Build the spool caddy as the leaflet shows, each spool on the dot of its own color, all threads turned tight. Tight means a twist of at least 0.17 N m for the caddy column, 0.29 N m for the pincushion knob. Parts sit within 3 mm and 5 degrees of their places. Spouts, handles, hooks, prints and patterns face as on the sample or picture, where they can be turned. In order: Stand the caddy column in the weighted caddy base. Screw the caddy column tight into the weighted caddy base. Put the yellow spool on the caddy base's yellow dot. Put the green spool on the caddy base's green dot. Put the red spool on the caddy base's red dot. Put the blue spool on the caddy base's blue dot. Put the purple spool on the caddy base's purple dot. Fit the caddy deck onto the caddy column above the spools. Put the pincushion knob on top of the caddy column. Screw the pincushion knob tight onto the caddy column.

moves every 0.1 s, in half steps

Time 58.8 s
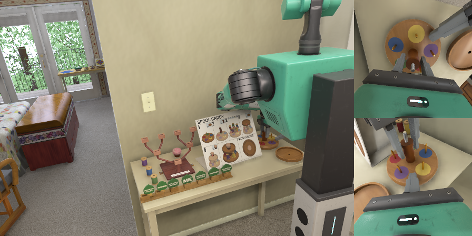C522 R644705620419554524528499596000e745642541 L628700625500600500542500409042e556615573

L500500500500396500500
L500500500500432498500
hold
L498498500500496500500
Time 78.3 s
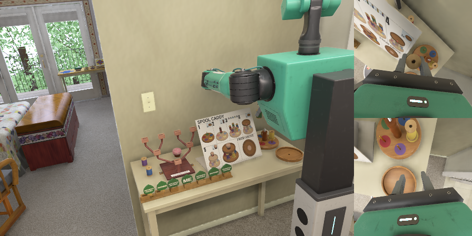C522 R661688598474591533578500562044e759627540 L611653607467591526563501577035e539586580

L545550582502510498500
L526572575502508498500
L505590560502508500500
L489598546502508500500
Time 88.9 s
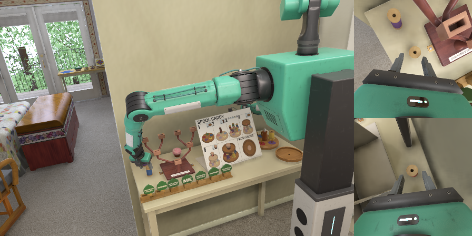C522 R570698634443582492485500599050e677639584 L440699554514590541595499470051e459579475

L506496499
L504496499
hold
R502498498
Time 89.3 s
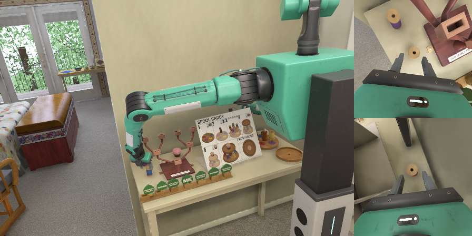C522 R571698634443582492486500599050e677639584 L440699554514590541595499470051e459579475

R493508495
R485522492
R479532493
R479532493
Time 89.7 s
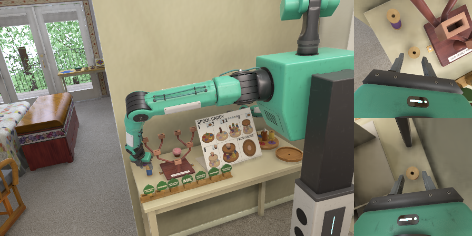C522 R567703633443582491485500599050e673640583 L440699554514590541595499470051e459579475

R483524495
R489516496
R494510499
R497506496
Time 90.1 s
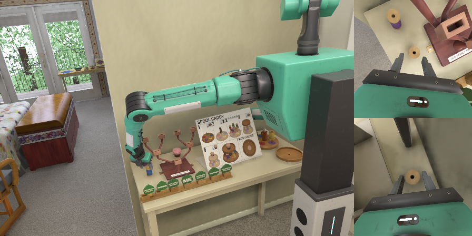C522 R564707632443582492485500599050e669640582 L440699554514590541595499470051e459579475

hold
R502500498
R502498500
hold
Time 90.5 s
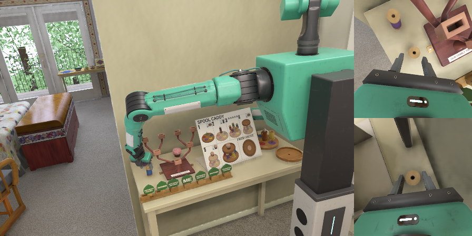C522 R564708632443582492486500599050e668640582 L440699554514590541595499470051e459579475

R504496499500498500460
R504498497500498500460
R502498498500500502460
R502498498500500502490
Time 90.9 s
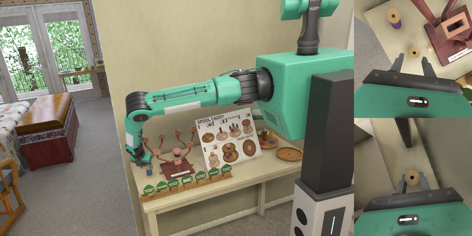C522 R564707632443581491485500599033e669640582 L440699554514590541595499470051e459579475

R504498499500500500490
R512492500500502500490
R527482502500506500500
R554478510500514500500
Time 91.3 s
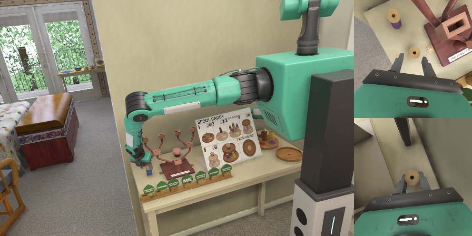C522 R568705633443582493488500599033e672641582 L440699554514590541595499470051e459579475

R582476518500524500500
R597470524500530502500e593510488
R595460528500530502500
R587444527500530500500
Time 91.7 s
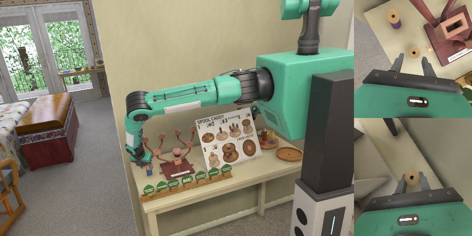C522 R587699638442582505509500600033e691642580 L441699554514590541595499470051e459579476

R579432524500532500500
R576428509500532500500
R577430486500532500500
R577442460500532502500
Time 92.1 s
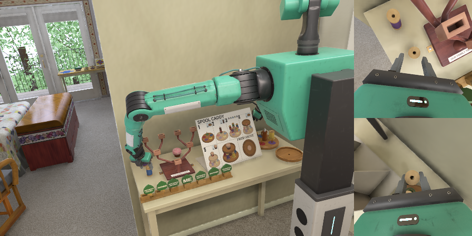C522 R603684639446582519533500595033e709640578 L440699554514590541595499470051e459579476

R572456440500530502500
R561476424500530500500
R549496412498532500500e549528434
R536518418498530500500
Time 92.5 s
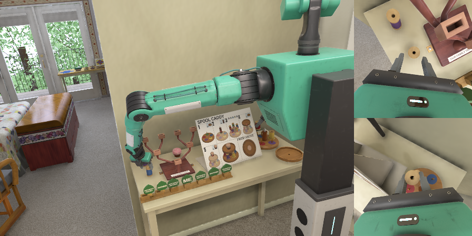C522 R615680622451581531553500585033e725642566 L441699554514590541595499470051e459579476

R528534433500524500500
R518534457500516500500
R511530476500510500500
R505520491
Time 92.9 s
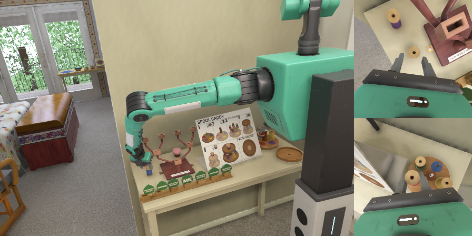C522 R618687615455581536562500578033e728648556 L440699554514590541595499470051e459579476

R502516498
R502510500
R502506498
R502506498
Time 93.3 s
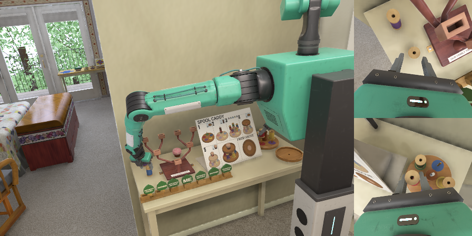C522 R618689615455581536562500578033e728648555 L440699554514590541595499470051e459579476

R502504498
R502502500
hold
R502500500
hold
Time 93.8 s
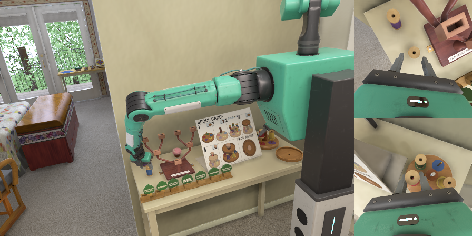C522 R618690615455582536562500578033e727649554 L440699554514590541595499470051e459579476

hold
hold
R501504492 L507510507
R500508488500502500500 L510524515500502502500
R500512490 L511534519
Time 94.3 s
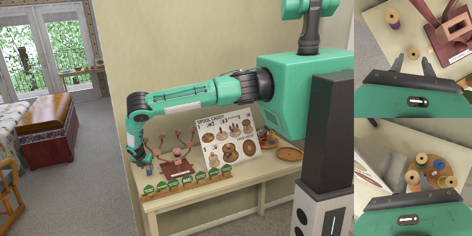C522 R618691614455582536562500578033e727649554 L441701555514590541595499470051e459580478

R501514496 L508532515
R502516498 L508524511
R502516498 L505516507
L503508504
